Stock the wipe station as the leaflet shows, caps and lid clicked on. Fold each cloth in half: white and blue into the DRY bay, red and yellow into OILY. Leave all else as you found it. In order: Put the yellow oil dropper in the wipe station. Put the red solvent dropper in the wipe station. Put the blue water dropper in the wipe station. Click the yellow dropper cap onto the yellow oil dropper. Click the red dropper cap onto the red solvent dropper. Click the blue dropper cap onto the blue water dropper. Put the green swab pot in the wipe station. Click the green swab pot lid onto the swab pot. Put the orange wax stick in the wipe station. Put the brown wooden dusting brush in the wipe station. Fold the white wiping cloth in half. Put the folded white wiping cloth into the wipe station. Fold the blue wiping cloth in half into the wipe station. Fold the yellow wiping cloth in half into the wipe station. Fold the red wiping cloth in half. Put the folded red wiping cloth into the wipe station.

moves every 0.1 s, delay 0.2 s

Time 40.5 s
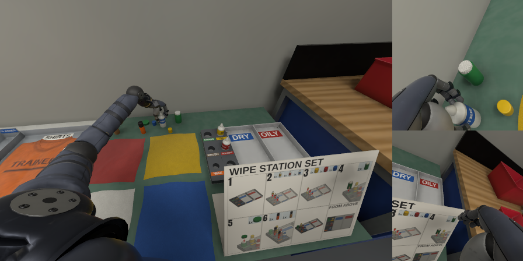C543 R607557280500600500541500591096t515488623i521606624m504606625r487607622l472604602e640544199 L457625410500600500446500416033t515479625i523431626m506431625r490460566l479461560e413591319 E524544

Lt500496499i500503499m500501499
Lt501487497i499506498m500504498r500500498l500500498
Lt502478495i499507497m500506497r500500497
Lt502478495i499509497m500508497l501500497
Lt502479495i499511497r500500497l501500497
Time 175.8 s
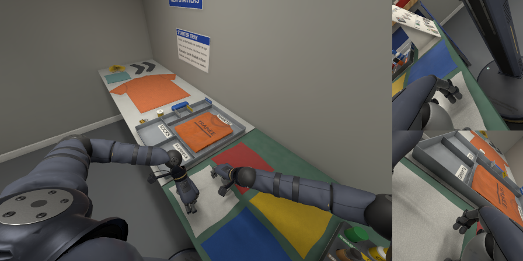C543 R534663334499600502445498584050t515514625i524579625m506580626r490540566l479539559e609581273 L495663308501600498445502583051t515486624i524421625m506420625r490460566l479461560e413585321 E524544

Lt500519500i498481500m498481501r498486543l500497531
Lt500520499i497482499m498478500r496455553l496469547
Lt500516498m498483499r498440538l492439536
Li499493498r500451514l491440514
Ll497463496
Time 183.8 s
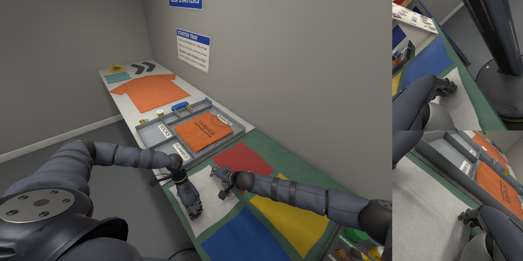C543 R535669333499600502445497584096t515487622i521606624m504606625r488607622l472603603e609586271 L495669308501600498445502583096t515512623i521394624m504394625r487394622l472398603e414588321 E524544

Rt501503500
hold
Rt500504501
Rt500504501
Rm501500500
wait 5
Lm500499499
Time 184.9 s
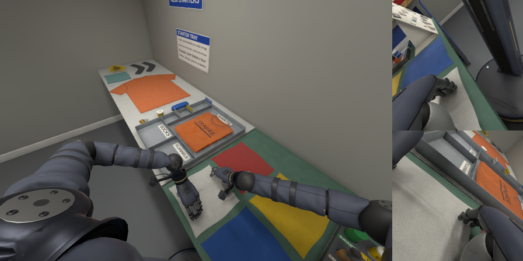C543 R535669333499600502445498584096t516490623i521606624m504607625r488607622l472603603e609586271 L495669308501600498445502583096t515512623i521394624m504393625r487394622l472398603e414588321 E524544

Rt499503501
Lt499500499
Rm501499500 L500501500
Rt499502500 Lm500501500
Lt500499500m500501501
Lt500497501
Lt501496502
Rt500502501m500499500 Lt501495502m500501501
Lt501495501
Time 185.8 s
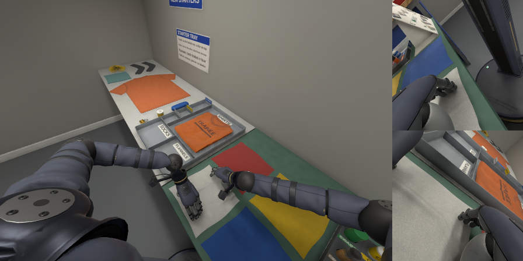C543 R535669333499600502445498584096t515491623i521606624m504607625r488607622l472603603e609586271 L495669308501600498445502583096t515512622i521394624m504393625r487394622l472397603e414588321 E524544

Rt500503501 Lt501495501
Rt500502500 Lt501495501
Rm501499501
R500503500 L500502500t501498500
R500504500
L500503500m500502500
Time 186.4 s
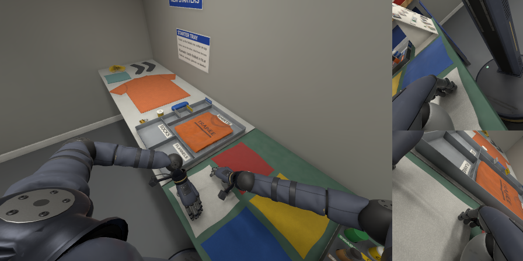C543 R535669333499600502445498584096t515491623i521606624m504607625r488607622l472603603e609586272 L495669308501600498445502583096t515510623i521394624m504393626r487394622l472397603e414588321 E524544

hold
R500505499 L500504500
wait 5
Lm499501500
hold
hold
Lm499502501
Rt501502500
hold
Rt501502501 L500503500500500500500
hold
Rt501502501
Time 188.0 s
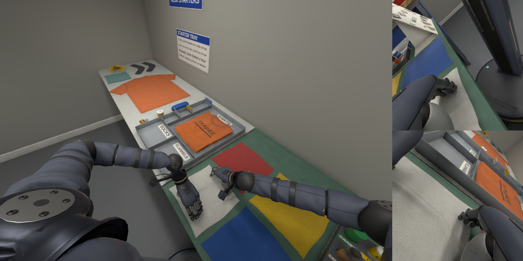C543 R535669334499600502445497584096t515490622i521606624m504606625r488607622l472603603e609586272 L495669308501600498445502584096t515510623i521394624m504394625r487394622l472397603e414588321 E524544

Lm500501501
Rm502499500
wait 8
Rm501500501 Lm499500500
hold
hold
R500505499
hold
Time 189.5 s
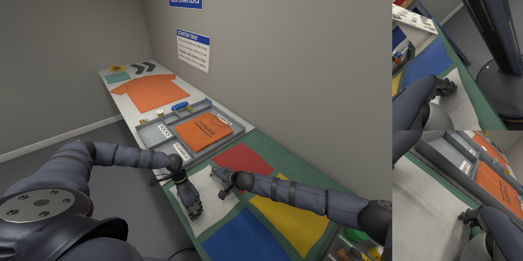C543 R535669334499600502445497584096t516490623i521606624m504606625r488607622l472603603e609586272 L495669308502600498445502583096t515510622i521394624m504394625r487394622l472397603e414588321 E524544

Lm500500501
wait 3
Rm500500501
hold
hold
Rm501500500
hold
hold
Lm499499500
Rt500505502i500497501m500499500r500498500l500498501 Lt500495503i500503501m500501500r500501500l500502501
Rt500518503i500485502m500490500r500490500l500492504 Lt500482503i500515502m500510500r500510500l500508504
Rt500518502i500484501m500488500r500488500l500490505 L500504501t500482502i500516501m500512500r500511500l500510505
Rt500516501i500487500m500488500r500488500l500489504 Lt500485501i500513500r500511500l500511504
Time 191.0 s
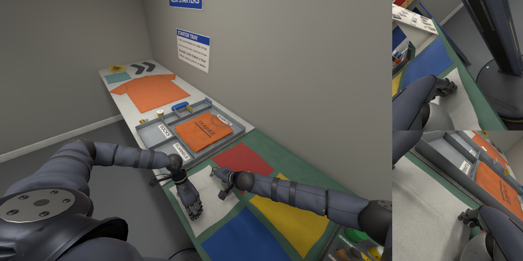C543 R535669334499600502445498584096t515491623i521601625m504606625r488603622l472599605e609586272 L495669308501600499445502583096t515509624i521399625m504395625r487396622l472401605e414588321 E524544

Rt500502501i500490500m500487501r500488500l500488502 Lt500500501i500511499m500512500r500511500l500512502
R501505501i500488500m500487501r500488500l500489501 L499504500i500513500m500513500r500511500l500511501
R501504501i500488500m500487500r500488500l500488500 L499503500i500513500m500512500r500511500l500512500
R501505500i500489500m500502500r500488500l500488500 Lt500503499i500513500m500512500r500512500l500512500
Ri500491500m501500500l500498500 L499504502t500504499i500511500m500512500r500512500l500505500
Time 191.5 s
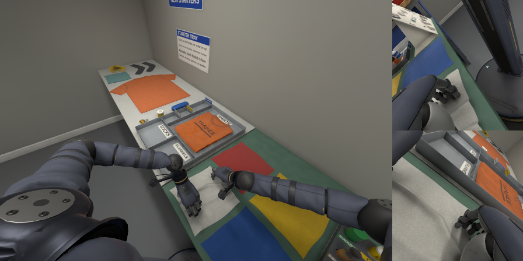C543 R535669334499600502445498583077t515494624i521580625m504592626r488584622l472581609e608585272 L496668308501600499445501584072t515503625i521420625m504412625r487415622l472419609e414588321 E524544

Rt500515502i500495500m500498500r499500500l500505500 Li500504500m500512500r500512500l500505500
Rt501527501i500489498m500492499r500503500 Li500504500m500512500r500505500
R502505499t502535500i500485497m500490499 Lt500494501m500500499r500504500l500502500
Rt502534499m500492499r501500500 Lt501481501i500510498m500500499r500502500
R499504502t502533498i499491498m500494500r500497500l500498500 Lt501468500i500515496m500502498r500503500l500501500
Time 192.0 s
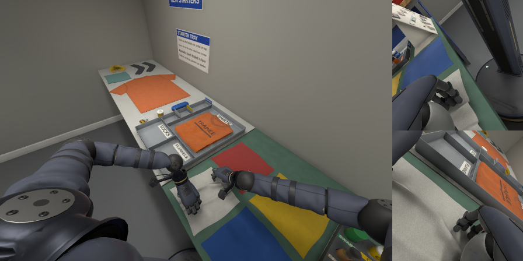C543 R535669333499600501445499584062t514500625i521569624m504586625r487579622l472581609e608585273 L495669308501600499445501583060t515504625i521430625m504428625r487428622l472428609e414588322 E524544

R498504504t502530496i499494499m500494500r500495500l500495500 Lt501467499i500515496m500505499
R498503504t502527495i500494499m500494500r500494500l500494500 Lt501470498m500505499r500502500l500502500
Rt503530492i500487498m500486499r500490500l500489500 Lt502474497i500504499m500504500r500503500l500503500
R500502501t502521493i500487497m500487498r500486500l500486500 L501503497t502476496i500504499m500505499r500504500l500505500
Rt501509497i500489499m500488499r500486500l500486500 Lt502472493i499513499m500514499r500510500l500510500
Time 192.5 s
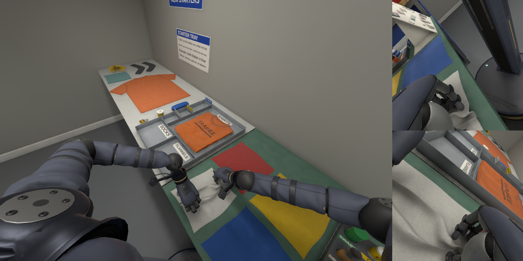C543 R535669333499600501445499584017t516534622i521556622m504575624r488573622l472574609e609585272 L495668309500600500445500583034t515488626i521446621m504431623r487432622l472430609e414588321 E524544

R501502499t500501500i500493499m500492499r500488500l501489500 Lt501484496i499510501m500512500r500515500l500515500
R501503499t499497502i500494500m500497501r500492500l501492500 Lt500497499m500509501r500514500l501514500
Rt499495502i499495500m500498501r500494500l500494500 Lt500503501i500505501m500505501r500513499l501512500
R501504499t499494502r500495500l500495500 L500503500t500503501m500504501
Ri500496500m500498501r500495500l500496500 Lt500504501i501502500m500504501
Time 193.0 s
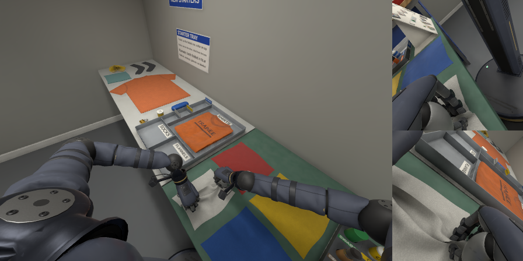C543 R535669333498600502445498584006t516536622i521551624m504563624r488555622l473557609e609586272 L495669308501600499445502583006t515470623i520454623m504444624r487449622l472447610e414588321 E524544

R501505499t500496501l500496500
R501506499t500497501r500497499 Lm500503500
R501506499499500499500m500499500r500498499l500497500 Lt500503501i500500501m500503500
Rm500499500r500498500 L499504503
hold
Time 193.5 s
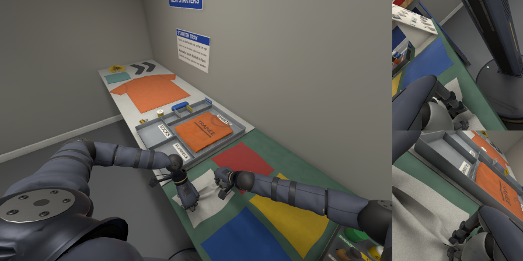C543 R535669334498600502445497584009t516531623i521549625m504561625r488550621l472552610e608586272 L496669308501600498445502584006t515472623i521455624m504448625r487453622l472451610e414588321 E524544

L499504503t500502501m500503500
R501505498t499497501
hold
Lm500503500
L499503504
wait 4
L499504503
hold
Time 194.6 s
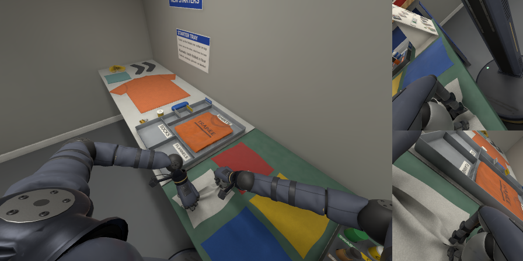C543 R535669334499600502445498584008t515532623i521549625m504560625r488549622l472550610e608586272 L496669308502600498445502584006t515473624i521455624m504450626r487453621l472451610e414588321 E524544

hold
Rt500495502i500501501m500501501r500501500l500501500 Lt500502500i500496501m500501500r500498501l499498500
Rt499484503i501517504m500514503r499512503l494516503 Lt499513502i501480505m499485504r498481505l496486503
Rt499467502i501540503m500533503r498543504l496540499 Lt500527502i501457505m500463504r497460505l495460500
Rt500459500i500551500m500539501r498553500l500545495 Lt500535500i500446501m500450501r498448500l500450493
Rt501461498i499548497m500535500r500540498l503533493 Lt501535498i499452497m501452499r502463497l503465493
Rt501468493i498537492m500528496r502518496 L500506499t501527493i499461493m501462496l503484494
Rt501479492i499537488m500523494r502509497l502509495 Lt500510497i499473490m501466494r503490497l502492496
